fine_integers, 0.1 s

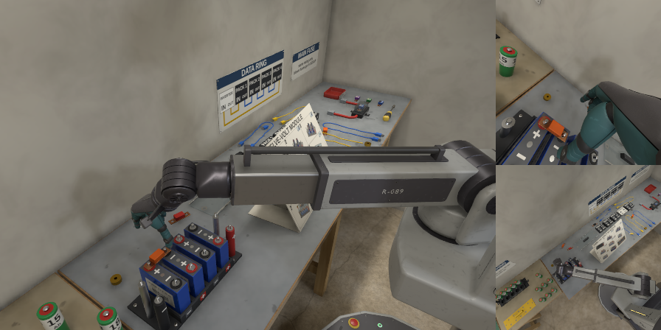R 644 406 188, 1 -3 -100, 100 0 1, 60, tips 15 -7 122, 16 100 120, 6 36 87, -9 32 78, -18 32 70. Base. Camera 138 752 762, 46 -70 -55, -84 -55 0
64446,40570,18842,22098,21989,-181,6011,1517,-691,12225,1558,10028,11958,584,3611,8696,-890,3168,7824,-1801,3200,6964,0,0,0

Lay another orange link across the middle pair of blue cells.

67814,37731,20535,20869,22272,-783,4649,1517,409,12225,1558,9028,12258,573,3599,8678,-891,3154,7766,-1785,3224,7035,-4,3,4
